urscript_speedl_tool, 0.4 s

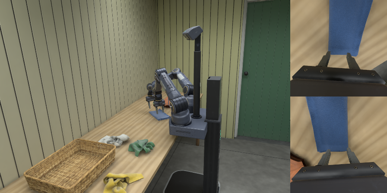R 41 733 2140, 8 100 3, -92 8 -38, 53. L 114 734 1963, 9 100 4, 92 -10 37, 53. Base. Camera 1612, -1 28 96, 100 5 0

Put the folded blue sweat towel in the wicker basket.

speedl(in_tool([-0.007, 0.054, -0.003, 0.08, -0.01, 0.00]), a=5) # right
rq_move(132) # right
speedl(in_tool([0.005, -0.051, -0.001, -0.10, -0.01, 0.00]), a=5) # left
rq_move(132) # left
set_base([0.000, 0.000, 0.000])
